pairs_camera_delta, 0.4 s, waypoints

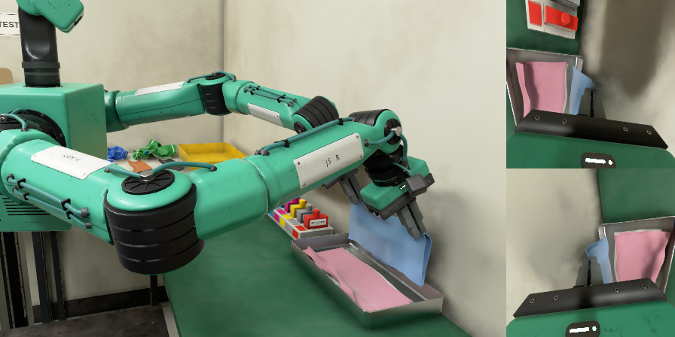R 289 107 745, 49 79 38, -81 57 -15, 3. L 225 63 919, 49 78 40, 81 -58 14, 3. Base. Camera 428, 2 -97 -25

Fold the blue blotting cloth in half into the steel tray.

R: position x=+1 y=+21 z=+6 rotation rx=+0.4 ry=+0.4 rz=-1.1 grip=-1 | L: position x=+2 y=+22 z=+6 rotation rx=+0.2 ry=+0.2 rz=-0.9 grip=-2 | base forward=+0 left=+0 turn_left=+0.0
